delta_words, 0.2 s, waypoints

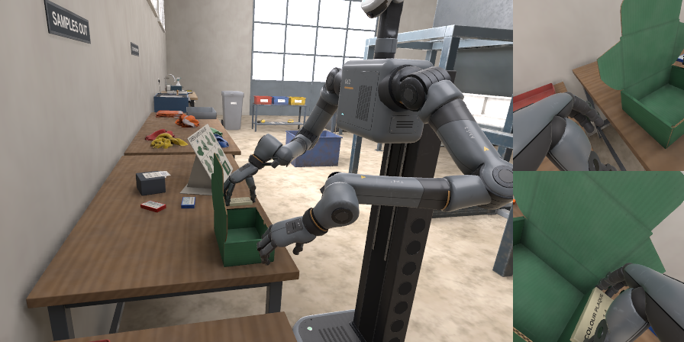R -41 449 1083, 0 100 0, -96 0 -28, 81, tips 17 -1 124, 28 97 126, 6 97 125, -17 96 121. L 81 437 729, -3 91 42, 100 0 6, 60, tips 16 -9 123, 27 -84 125, 6 -85 125, -16 -85 121. Base. Camera 563, 1 30 95, 100 -4 0

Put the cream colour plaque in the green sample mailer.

R right 8 near 53 cw 1 close 15t500513502i500494501m500496500r500497500 L right 0 open 1t500500500i500500500m500500500r500501500 B500500500
